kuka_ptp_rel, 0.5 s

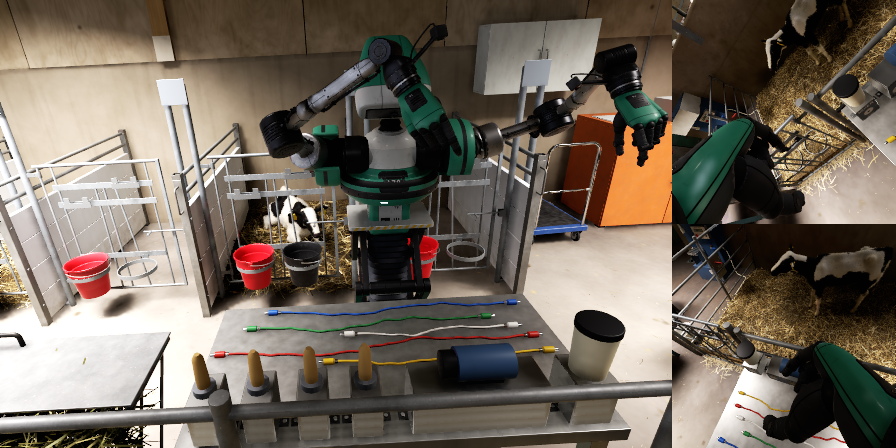R joints 116 22 -70 78 -78 85 -102, 462 63 583, -27 58 -77, 95 4 -30, 36, tips 15 11 124, 16 82 125, 6 44 74, -10 40 66, -21 39 60. L joints 18 104 17 97 94 -90 4, 391 494 514, -8 20 -98, -100 -1 8, 36, tips 15 -11 124, 16 -82 125, 6 -44 74, -10 -40 66, -21 -39 60. Torso joints 351. Base. Camera 1267 -178 771, -91 -1 -41, 2 100 -5

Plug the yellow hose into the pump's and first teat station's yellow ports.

R: PTP_REL {A1 -24.79, A2 18.81, A3 4.85, A4 20.94, A5 7.12, A6 -27.25, A7 21.86}
R: GRIP(30.0)
R: SET_thumb({thumb_x -1.2, thumb_y -4.8, thumb_z 1.2})
R: SET_index({index_x -0.9, index_y 4.7, index_z 1.0})
R: SET_middle({middle_x 1.0, middle_y 0.0, middle_z 1.1})
R: SET_little({little_x -0.1, little_y -0.5, little_z 1.3})
L: PTP_REL {A1 -5.99, A2 -4.21, A3 -7.08, A4 7.91, A5 -15.65, A6 8.31, A7 -2.40}
L: GRIP(30.0)
L: SET_thumb({thumb_x -1.2, thumb_y 4.8, thumb_z 1.2})
L: SET_index({index_x -0.9, index_y -4.7, index_z 1.0})
L: SET_middle({middle_x 0.5, middle_y 0.0, middle_z 1.4})
L: SET_ring({ring_x 0.2, ring_y 0.0, ring_z 0.1})
